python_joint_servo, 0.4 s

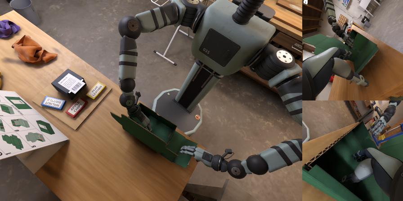R joints 94 23 49 79 15 -28 -117, 513 -60 14, 8 2 -100, -10 99 1, 73, tips 11 -4 104, 17 82 106, 3 82 105, -11 83 102. L joints 86 64 63 95 14 -32 -131, 475 213 54, 19 -30 -94, -14 94 -32, 81, tips 13 11 103, 18 -89 104, 3 -89 105, -10 -90 102. Torso joints 765. Base. Camera 726 71 805, -40 -22 -89, -65 75 11
right.servo_j([1.638, 0.401, 0.854, 1.370, 0.269, -0.484, -2.038])
right.gripper.move(0.073)
right.move_thumb(0.011, -0.004, 0.104)
right.move_index(0.017, 0.082, 0.106)
right.move_middle(0.003, 0.082, 0.105)
right.move_ring(-0.011, 0.083, 0.102)
left.servo_j([1.505, 1.118, 1.099, 1.664, 0.246, -0.553, -2.283])
left.gripper.move(0.081)
left.move_thumb(0.013, 0.011, 0.103)
left.move_index(0.018, -0.089, 0.104)
left.move_middle(0.003, -0.089, 0.105)
left.move_ring(-0.010, -0.090, 0.102)
torso.move(0.765)
base.move(0.000, 0.000, 0.000)

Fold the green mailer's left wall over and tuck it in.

right.servo_j([1.611, 0.391, 0.846, 1.344, 0.263, -0.489, -2.047])
right.move_thumb(0.012, -0.003, 0.104)
right.move_index(0.018, 0.084, 0.106)
left.servo_j([1.263, 1.128, 1.165, 1.556, -0.135, -0.758, -2.307])
left.move_index(0.017, -0.089, 0.105)
left.move_middle(0.003, -0.090, 0.105)
